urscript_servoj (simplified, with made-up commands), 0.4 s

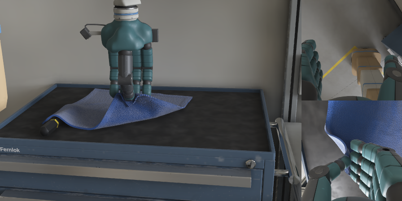R joints -18 79 103 76 -75 48, 315 -581 86, 1 -1 -100, 76 -65 1, 0, tips 0 -15 180, 43 7 184, 14 8 184, -14 8 184, -43 7 183. L joints 49 13 56 15 -104 97, 653 241 98, 0 0 -100, 0 -100 0, 156, tips 0 97 180, 43 -93 183, 14 -93 183, -14 -93 183, -43 -93 183. Torso joints 728. Camera -586 -41 407, 79 -53 -32, -56 -82 -3
right: servoj([-0.3164, 1.3819, 1.8011, 1.3222, -1.3072, 0.8442])
right: rq_move(255)
right: set_thumb([0.000, -0.015, 0.180])
right: set_index([0.043, 0.007, 0.184])
right: set_middle([0.014, 0.008, 0.184])
right: set_ring([-0.014, 0.008, 0.184])
right: set_little([-0.043, 0.007, 0.183])
left: servoj([0.8627, 0.2260, 0.9836, 0.2595, -1.8190, 1.6949])
left: rq_move(0)
left: set_thumb([0.000, 0.097, 0.180])
left: set_index([0.043, -0.093, 0.183])
left: set_middle([0.014, -0.093, 0.183])
left: set_ring([-0.014, -0.093, 0.183])
left: set_little([-0.043, -0.093, 0.183])
set_torso([0.728])

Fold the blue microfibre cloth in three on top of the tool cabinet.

right: servoj([-0.2918, 1.3767, 1.7902, 1.3211, -1.3226, 0.9006])
right: set_thumb([0.000, 0.014, 0.165])
right: set_index([0.043, -0.004, 0.178])
right: set_middle([0.014, -0.004, 0.178])
right: set_ring([-0.014, -0.004, 0.178])
right: set_little([-0.043, -0.004, 0.178])
left: servoj([0.8615, 0.2263, 0.9864, 0.2600, -1.8205, 1.6951])
